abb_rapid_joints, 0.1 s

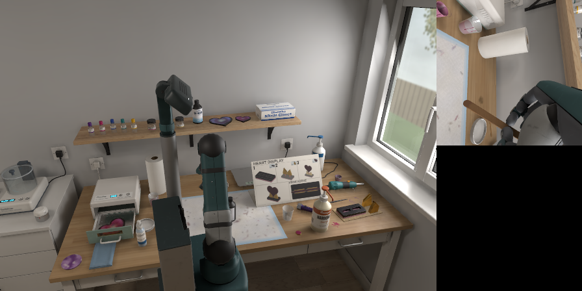R joints -82 20 117 -10 -48, 162 580 236, 50 33 -80, -47 88 6, 0, tips 18 36 106, 19 57 107, 6 45 64. Torso joints 611. Base. Camera -133 -774 1121, 22 87 -45, 97 -26 -2
MoveAbsJ [-81.5,20.4,116.6,-10.0,-48.2], vmax, fine, tool0;
g_MoveTo 0.0;
Set_thumb [17.8,36.4,106.1];
Set_index [18.6,56.6,107.3];
Set_middle [6.4,44.6,64.3];
Set_torso [610.6];
Set_base [0.0,0.0,0.0];

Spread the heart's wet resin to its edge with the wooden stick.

MoveAbsJ [-81.6,20.3,116.6,-10.0,-48.3], vmax, fine, tool0;
g_MoveTo 0.5;
Set_thumb [18.0,39.2,104.6];
Set_index [18.5,54.0,106.2];
Set_middle [6.4,44.1,64.7];
Set_base [-20.3,0.0,-0.2];
